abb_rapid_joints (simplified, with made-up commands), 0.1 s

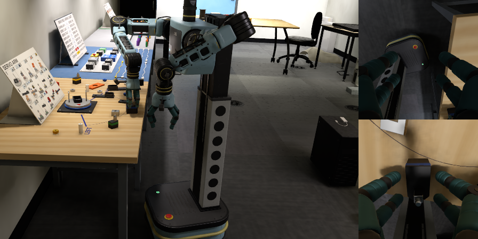R joints 92 22 -115 121 -101 69 13, 310 -34 51, 0 0 -100, -4 -100 0, 45, tips 19 -31 131, 19 31 131, -19 31 131, -19 -31 131. L joints 30 121 -54 123 115 -62 162, 280 438 136, -6 -17 -98, 94 -34 0, 54, tips 19 35 131, 19 -35 131, -19 -35 131, -19 35 131. Torso joints 702. Base. Camera 627 1693 674, -29 -88 -37, -96 29 6
T_ROB_R: MoveAbsJ [91.9,22.5,-114.6,121.3,-101.4,68.7,12.9], v10, fine, tool0;
T_ROB_R: g_MoveTo 45.1;
T_ROB_R: Set_thumb [18.6,-30.6,130.8];
T_ROB_R: Set_index [18.6,30.7,130.9];
T_ROB_R: Set_middle [-18.6,30.7,130.9];
T_ROB_R: Set_ring [-18.6,-30.7,130.9];
T_ROB_L: MoveAbsJ [29.8,120.9,-54.4,123.2,114.8,-61.7,162.4], v10, fine, tool0;
T_ROB_L: g_MoveTo 54.2;
T_ROB_L: Set_thumb [18.6,35.2,131.3];
T_ROB_L: Set_index [18.6,-35.2,131.4];
T_ROB_L: Set_middle [-18.6,-35.2,131.4];
T_ROB_L: Set_ring [-18.6,35.2,131.4];
Set_torso [701.7];
Set_base [0.0,0.0,0.0];

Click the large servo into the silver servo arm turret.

T_ROB_R: MoveAbsJ [90.4,22.1,-115.9,120.3,-103.5,67.6,13.1], v80, fine, tool0;
T_ROB_R: g_MoveTo 45.2;
T_ROB_R: Set_thumb [18.6,-30.8,130.8];
T_ROB_R: Set_index [18.6,30.5,131.1];
T_ROB_R: Set_middle [-18.6,30.5,131.1];
T_ROB_R: Set_ring [-18.6,-30.5,131.1];
T_ROB_L: g_MoveTo 54.3;
T_ROB_L: Set_thumb [18.6,34.6,131.5];
T_ROB_L: Set_index [18.6,-35.3,131.5];
T_ROB_L: Set_middle [-18.6,-35.3,131.5];
T_ROB_L: Set_ring [-18.6,35.3,131.5];
Set_base [0.1,0.1,0.0];
